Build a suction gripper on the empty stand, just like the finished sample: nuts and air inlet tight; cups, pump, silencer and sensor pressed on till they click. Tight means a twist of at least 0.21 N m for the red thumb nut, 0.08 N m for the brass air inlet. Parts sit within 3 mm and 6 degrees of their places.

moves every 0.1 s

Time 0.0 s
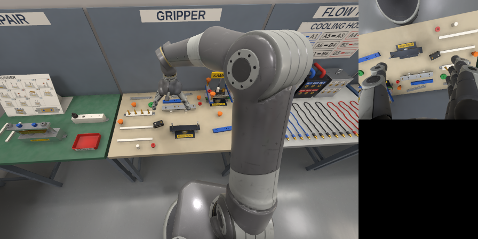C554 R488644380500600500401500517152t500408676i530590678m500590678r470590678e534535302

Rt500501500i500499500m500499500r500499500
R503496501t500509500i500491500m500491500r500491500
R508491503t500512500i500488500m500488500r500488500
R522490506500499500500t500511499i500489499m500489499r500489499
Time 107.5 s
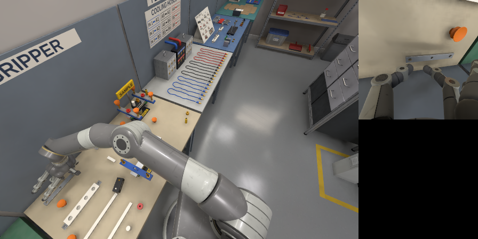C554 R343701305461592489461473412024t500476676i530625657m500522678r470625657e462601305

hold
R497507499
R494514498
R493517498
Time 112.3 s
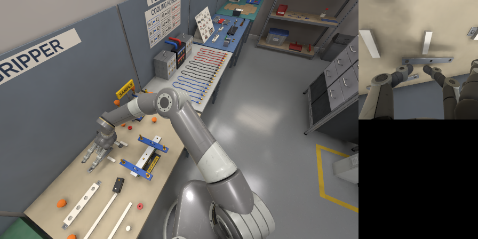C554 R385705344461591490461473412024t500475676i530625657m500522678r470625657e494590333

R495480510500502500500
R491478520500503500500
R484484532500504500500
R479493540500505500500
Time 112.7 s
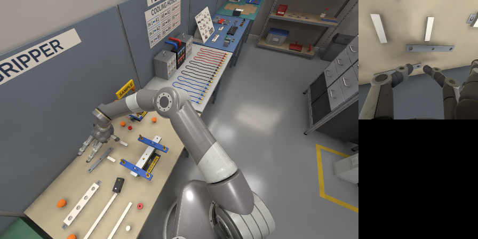C554 R380697352460591491457473414024t500475676i530625657m500522678r470625657e493590333

R477501540500505500500
R479506534500504500500
R485511520500503501500
R490513509501502501500
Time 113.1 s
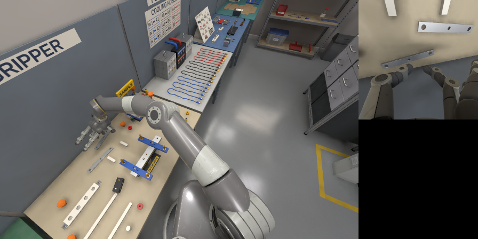C554 R372699366460591492452472417024t500475676i530625657m500522678r470625657e484605330

R495508503
hold
hold
hold
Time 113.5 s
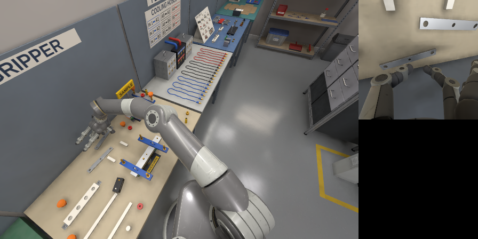C554 R370701367460591494452473417024t500475676i530625657m500522678r470625657e482607329

R497507499
R494515499
R493518498
R493516498
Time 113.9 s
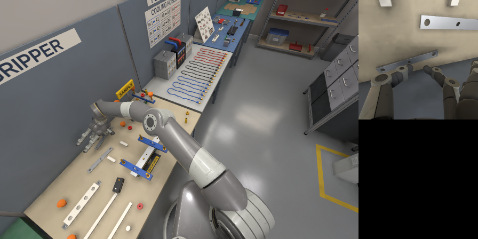C554 R369705367460591494452473417024t500475676i530625657m500522678r470625657e480612328

R495512499
R496509499
R498505500500501500500
hold
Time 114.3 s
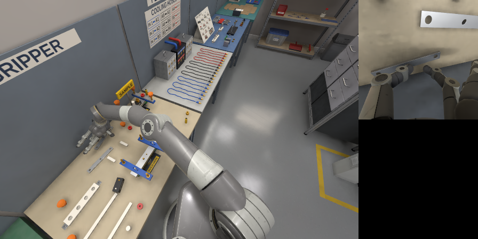C554 R367710367460591494451473417023t500476675i530625657m500522678r470625657e477616326

hold
R504501498t500499501
R510501497
R517501495
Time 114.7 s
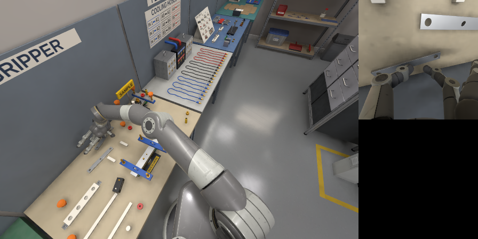C554 R368710366460591494451473417022t500477675i530625657m500522678r470625657e479614327

R522501493t500498501
R522501493t500497501
R520500493
R512499496
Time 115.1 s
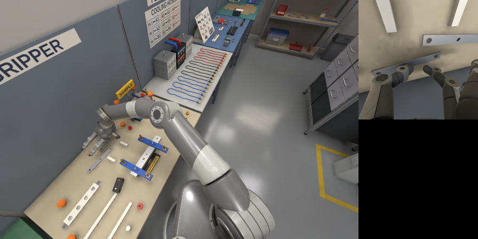C554 R377710363459591495451473417023t500476676i530625657m500522678r470625657e487604333

R504497499t500497501
R500492500
R500487500t500499500
R501490500t500501500
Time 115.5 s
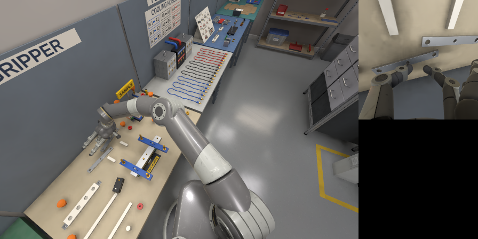C554 R378708363459591494451473417025t500474676i530625657m500522678r470625657e489601333

hold
hold
hold
R500495499
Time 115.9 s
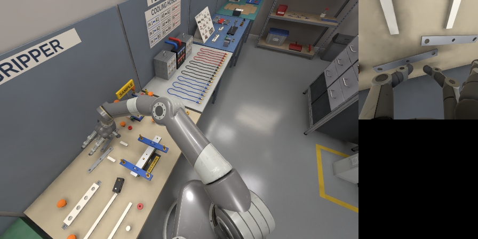C554 R378706363460591494451473417024t500475676i530625657m500522678r470625657e489601333

R500490499
R500488500
R500489500
R500492500
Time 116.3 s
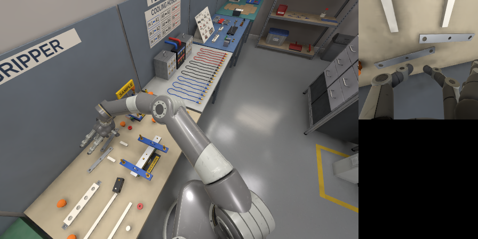C554 R378702363460591494451473417024t500475676i530625657m500522678r470625657e489598333

hold
hold
hold
Rt500497501m500504501
Rt500481506m500520505
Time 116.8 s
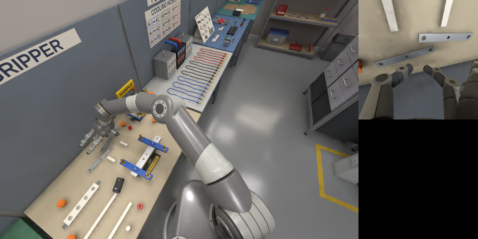C554 R378701363460591494451473417028t500474677i530625657m500525679r470625657e490598333

Rt500456506m500544505
Rt500440500m500557500
Rt500453496m500548495
Rt500472494
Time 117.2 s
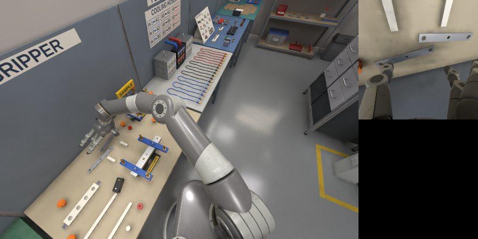C554 R378701363460591494451473417134t500422681i530625657m500579682r470625657e490598333

Rt500484494
hold
hold
R504492501t500506499m500492500
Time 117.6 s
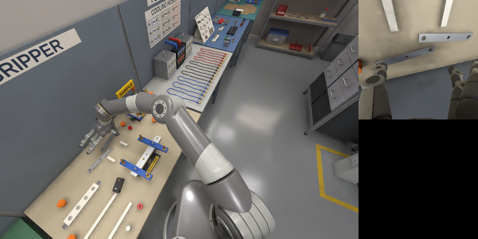C554 R378701363460591494451473417152t500408676i530625657m500590678r470625657e490598333

R508483501t500511500m500489500
R513470502t500511499m500490499
R518460503t500509499m500490499
R521452503t500507499m500490499
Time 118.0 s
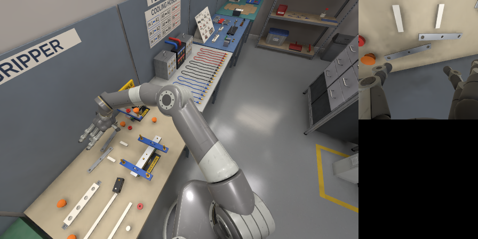C554 R385686364459591494451473417130t500421676i530625657m500574678r470625657e496587333

R523448503500501499500t500507500m500489500
R523446502500509497500t500507500m500488500e522459490
R522446500499518495500t500507500m500488500e514454480
R517446493498528492500t500507500m500488500e500451466
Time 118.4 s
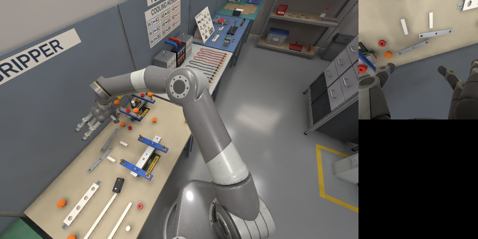C554 R394663364463593502435475428107t500429676i530625657m500560678r470625657e505569328

R509448485497536490500t500508500m500488500
R494464473496540489500t500508500m500488500
R480480464495541489500t500509499m500488494
R471492458493542489500t500510500m500488489
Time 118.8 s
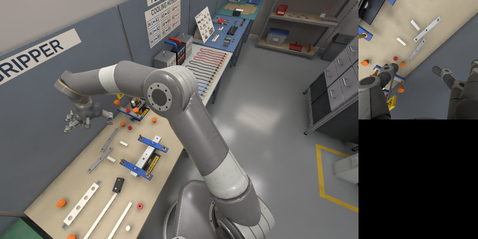C554 R392650354479597511405483473087t500437676i530625657m500547677r470625657e494556311

R466497455492545491500t500510500m500487484
R466504454491544493500t500510500m500489488
R469512457491540494500t500510499m500490493
R478528470493530496500t500511492m500497497
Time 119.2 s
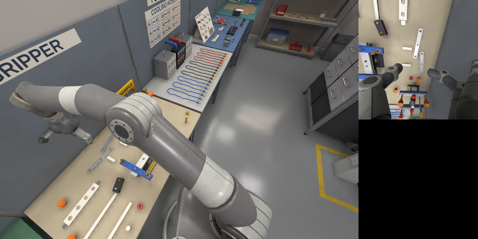C554 R377653333497600504410496544058t500449675i530625657m500530661r470625657e474568300

R489546487496517499500t500512487m500497499
R498557499498507500500t500512484
R500559502t500512488
R499559501t500509493
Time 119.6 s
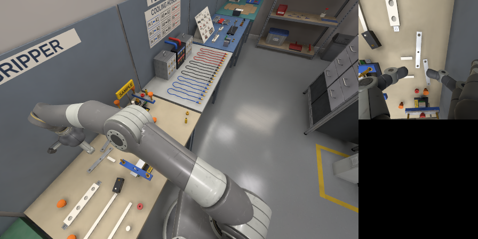C554 R376677332499600501415499553040t500466659i530625657m500529660r470625657e467579300

R499559500t500501503i500499501m500496499r500499501
R499557501t500502503i500494505m500485494r500494505
R499554502t500499500i500501500m500500501r500500501e496529508
R500544501t500502498m500504502r500501499
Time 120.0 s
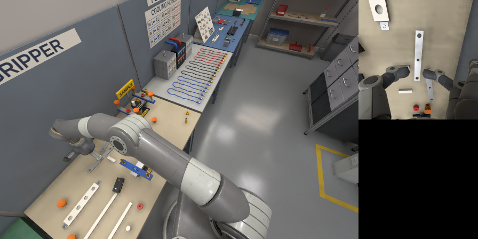C554 R375702332499600501415499553031t500468659i530622659m500522658r470622659e463593303

R500531501t500502498
R500517501i500501499
R500507500
R500500500500500501500
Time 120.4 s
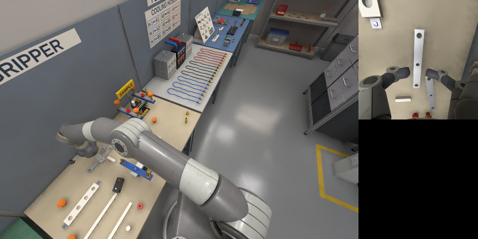C554 R375708332499600501415498553035t500469658i530624657m500527660r470624657e462598304

hold
hold
hold
R500508501
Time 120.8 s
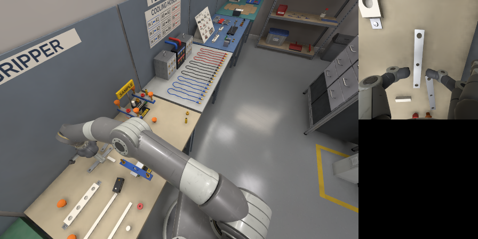C554 R375708332498600501415498553035t500469658i530624657m500527660r470624657e462598304

R500515501
R500519500
R500517500
R500514500
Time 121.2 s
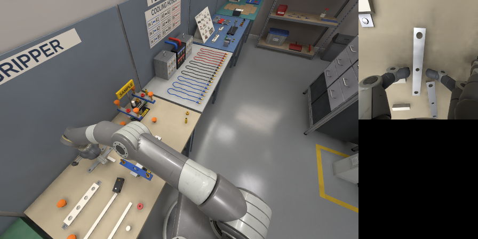C554 R375716333498600501415498553035t500469658i530624657m500528660r470624657e461603304

R500510500
R500505500
hold
hold
Rt500505500m500495500
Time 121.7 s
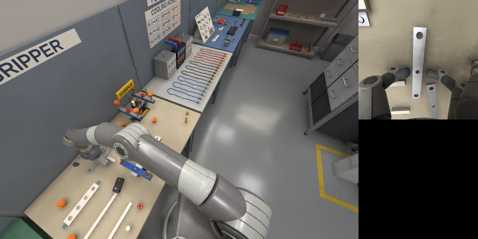C554 R375718333498600501415498553035t500470658i530624657m500528660r470624657e460605304

hold
Rm500495500
Rt500503501m500495500
Rm500495500
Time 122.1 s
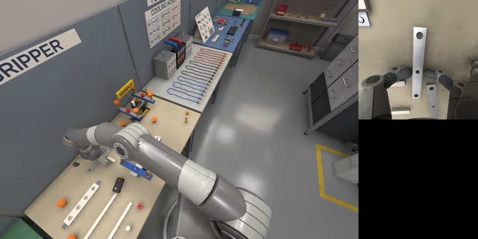C554 R375718333498600501415498553024t500474657i530624657m500522660r470624657e460605304

Rt500503500m500495500
Rt500504500m500495500
Rt500499500m500499500
Rt500505498i500497503m500491495r500497502
Rt500511494i500494505m500481489r500493506
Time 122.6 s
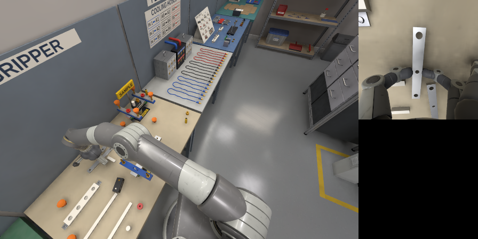C554 R375718333498600501415498553019t500476658i530624657m500518660r470623658e460605304

Rt500515492i500493506m500475484r500492506
Rt500513493i500492506m500479487r500492506
R500498500t500515493i500492506m500477487r500492506
R500493500t500516492i500492506m500476486r500492505
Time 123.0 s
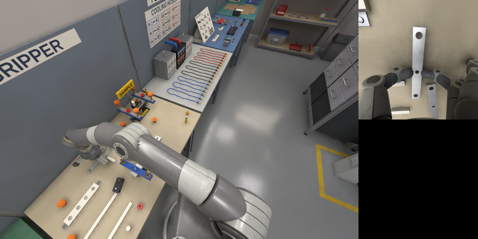C554 R375718333498600501415498553017t500477657i530616664m500517659r470615664e460605304

R501485500500498500500i500492505m500475486r500492505
R501476500500496500500t500516491i500492505m500474484r500492505
R503467499500491500500i500492505r500492504
R507460498500486499500t500517491i500492505r500493504
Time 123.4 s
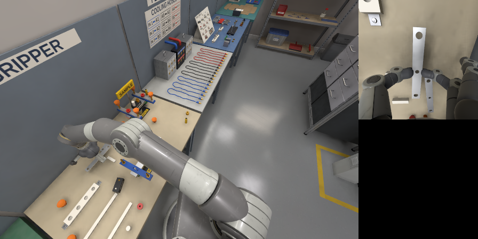C554 R375709332498600501411497546016t500477658i530606671m500517660r470605671e463597305

R513455496500480499500i500492504r500493504
R521452492499475499500
R531454489499471499500i500495502r500494503
R538459486500468499500
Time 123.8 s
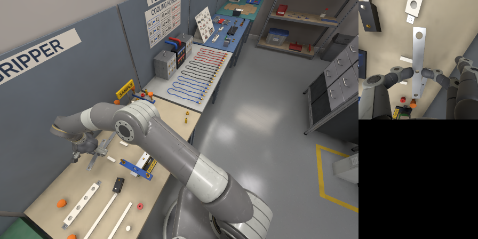C554 R382691330498600501402498518016t500477658i530598675m500517660r470598674e472577306

R545467484500466499500e539454507
R548474482499466498500
R552480482499465498500
R553485481500466498500
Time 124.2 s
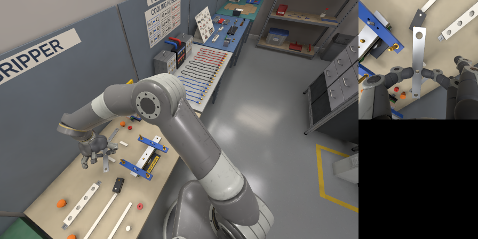C554 R405677322498600500408498460016t500477658i530596676m500517661r470595676e490557308

R554489480500467498500
R555493480500468498500
R553497481500471498500
R550500482500475498500
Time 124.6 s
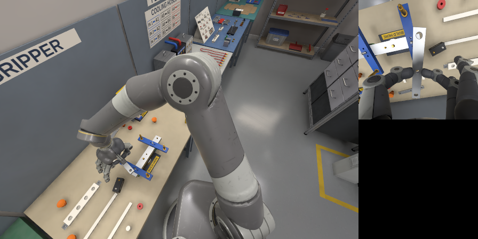C554 R428674313499600501437500422016t500477658i530596676m500517661r470595676e507544305

R539505485499481499500
R523511491499488499500
R510514496499493499500
R503511499
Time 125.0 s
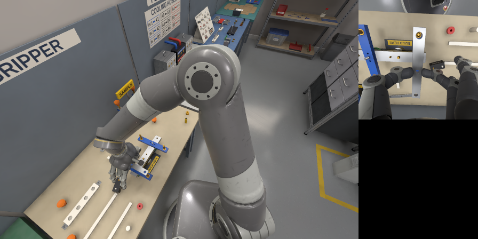C554 R440677309500600501455500411016t500477658i530596676m500517661r470595676e513542305

R501506500
hold
hold
hold
